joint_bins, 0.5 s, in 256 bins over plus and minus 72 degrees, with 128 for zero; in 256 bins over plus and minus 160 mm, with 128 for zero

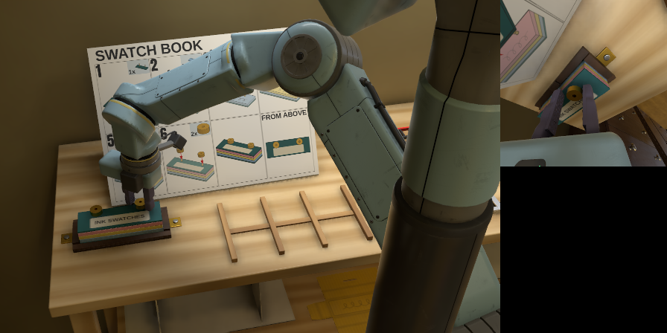R joints -12 54 41 82 -58 69 -100, 551 346 55, 0 0 -100, -59 -80 0, 30. Torso joints 425. Base. Camera -272 338 763, 77 -17 -62, -22 -98 0

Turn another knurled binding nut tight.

130 130 132 127 124 131 99 108 128 128 128 128
